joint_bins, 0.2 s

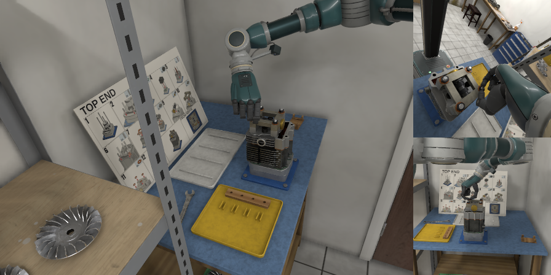R joints 87 44 -102 71 132 -82 -100, 537 -183 999, -4 3 -100, -48 88 4, 3, tips 17 33 106, 19 58 107, 7 44 70, -10 40 62, -21 40 56. Torso joints 785. Base. Camera 307 493 1443, 41 -72 -57, -90 -43 -10

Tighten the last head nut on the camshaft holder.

137 157 117 170 121 196 203 0 128 128 128 128 128 128 128 128 127 128 128 127 128 128 127 126 128 128 128
